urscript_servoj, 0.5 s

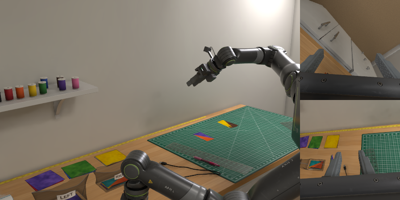R joints 13 98 127 58 -75 -95, 496 -476 1273, 70 -31 -65, -56 -80 -22, 35. L joints 49 11 68 14 -116 8, 642 233 1015, 0 0 -100, 0 100 0, 110. Torso joints 825. Camera 491 1026 1648, 13 -95 -29, -99 -13 -3
servoj([0.2341, 1.7028, 2.2216, 1.0172, -1.3027, -1.6524]) # right
rq_move(174) # right
servoj([0.8505, 0.1985, 1.1890, 0.2391, -2.0166, 0.1448]) # left
rq_move(0) # left
set_torso([0.825])

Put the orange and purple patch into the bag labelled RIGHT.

servoj([-0.0136, 1.5554, 2.0729, 0.7746, -1.1545, -1.6582]) # right
servoj([0.8496, 0.1994, 1.1898, 0.2398, -2.0170, 0.1446]) # left
